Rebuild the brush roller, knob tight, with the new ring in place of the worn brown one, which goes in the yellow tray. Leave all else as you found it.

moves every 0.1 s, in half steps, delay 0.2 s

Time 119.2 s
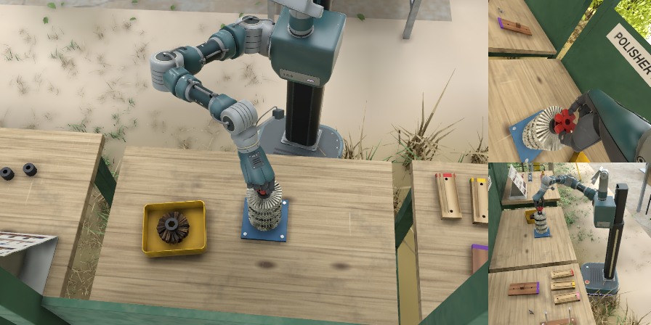C561 R501820411500600500542500409021t515521624i516570625m507545562r490543556l478542551e434793490

hold
hold
hold
R503510501
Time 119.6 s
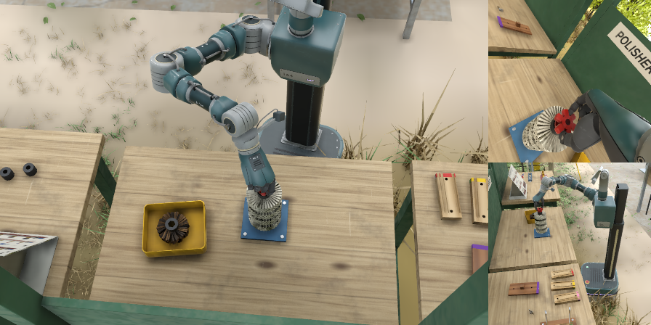C561 R501821411500600500542500409021t515521624i516569625m507545562r490543556l478542551e434794489

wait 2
R503510501500544500500
R503508501500586500500e527448501
R504508500499610503500e549434491
R504508500499616503500t505523495i502479494e567440478
R504506500498618501500e581450466
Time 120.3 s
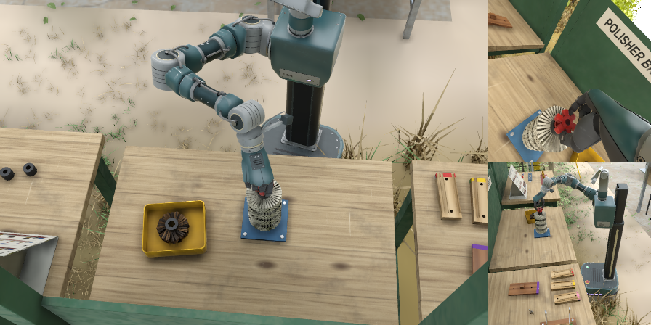C561 R501821411500600500525500403021t515521624i516569625m507545562r490543556l478542551e436789490

R504504500498612501500
R504496500499576503500
R504486500499534503500
R503484501
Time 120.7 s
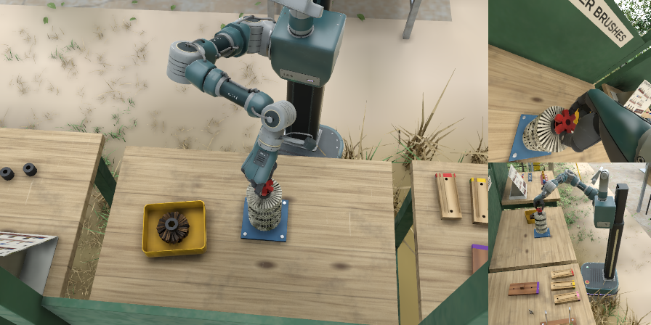C561 R501822411501600500441501419021t514521624i515569625m507545562r490543556l478542551e451779484

hold
Rt506524493i503478493
hold
Rt504519496i502482495
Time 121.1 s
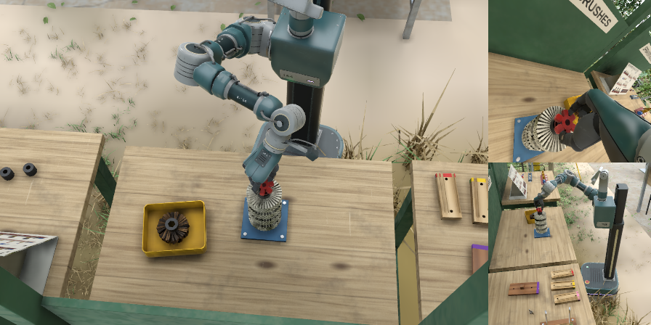C561 R501821411500600501430501429021t515521625i515569625m507545562r490543556l478542551e455777483

R504492500t501507499i500493499
R504500503t499499500i500501500
Rt500499500
Rt500498500i501501500
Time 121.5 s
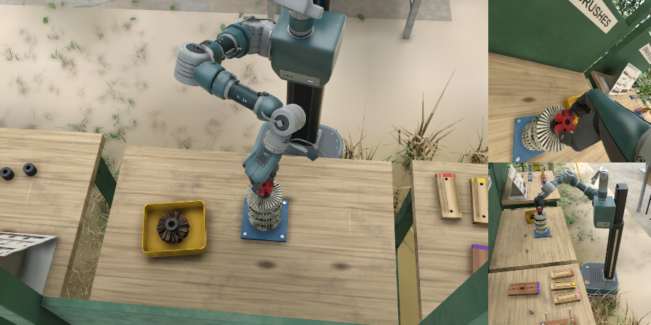C561 R501821411500600501430501429021t515521625i515570626m507545562r490543556l478542551e455777483

R504500503t500497500i501501500
Rt500494500i501505500m500500501r500500501l500500501
R507500506t500488499i500512499m500499505r500500503l500500503
R508500507t500484500i500518499m500498507r500497505l500499503
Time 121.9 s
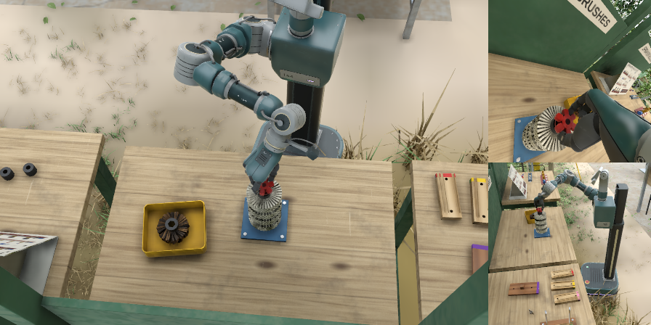C561 R501822411500600500430500429024t515519625i515573626m507545562r490543556l478542551e455778483

R504500514500498500500t500490500i500516499m500498508r500498506l501498505
R498500523500496500500t500496500i500506500m500500506r500499503l500499503
R495500537500494500500i500499500m499501505r500500502l500500503e474492521
R501498548500492500500t500501500r500500502l500500502
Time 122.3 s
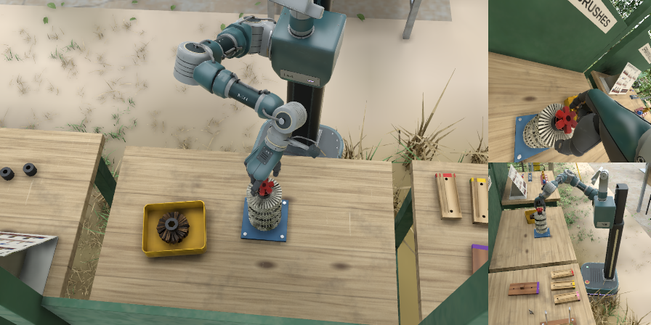C561 R502822413500600500430500428047t515505624i516591625m507543570r490540561l478540555e454777483

R521498554500488500500i500495500
R540500552500486500500i500493501r500500502
R559500532500486500500i501491501r500500502l501500501
R568498504500484500500i504489502r500500502
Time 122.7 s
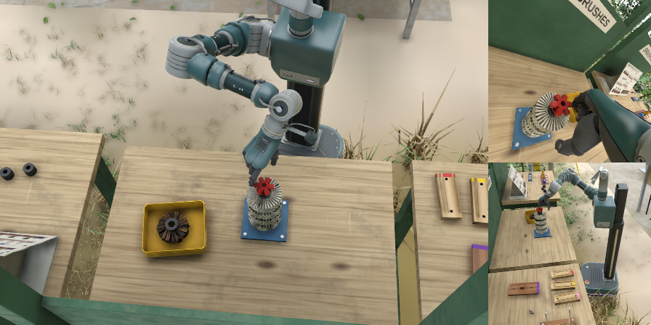C561 R502822423500600500434500425048t515506624i513594624m506544574r490540564l478540558e449776488

R561500469502482499500i504493501
R536504445502484499500i503501501r500500501l500499501
R501504445500486500500i502503500e506512489
R473502455500486500500i502504500e487512500
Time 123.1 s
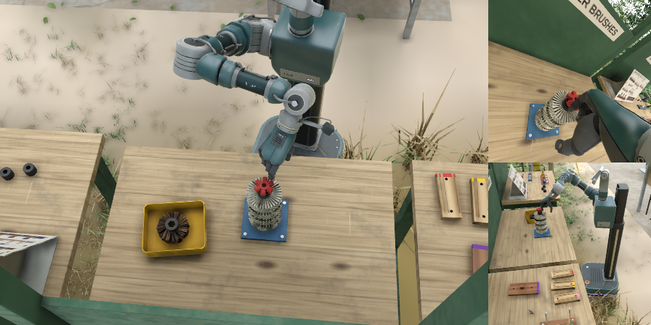C561 R513822422500600500442500418041t515506624i515581626m506544574r490540566l479540559e454775485

R452498474500486500500i501505500
R439500493500486500500i499507500
R439502522500486500500i499507500
R452500544500486500500i499504499
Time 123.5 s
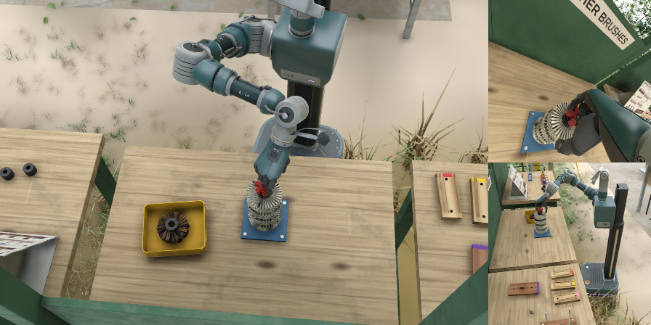C561 R508822414500600500451500413043t515506624i518584626m506544574r490540566l478539560e453778484

R481500559500488500500i498502499
R508498560500488500500
R535500547500488500500i498496500e496492511
R554500526500486500500i499493501e515488495
